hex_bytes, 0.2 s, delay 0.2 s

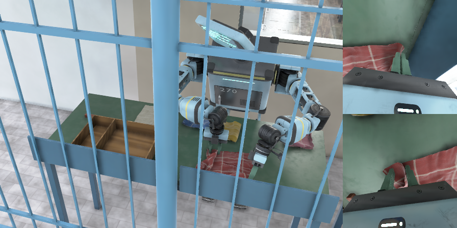R 213 1156 1333, 0 100 0, 96 0 -27, 30. L 344 1121 1114, -33 87 -36, -25 -44 -86, 2. Base. Camera 1170, 0 58 82, 100 0 0

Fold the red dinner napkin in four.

80A7E08018077FD7FDCED800800800800800800FFF800800800
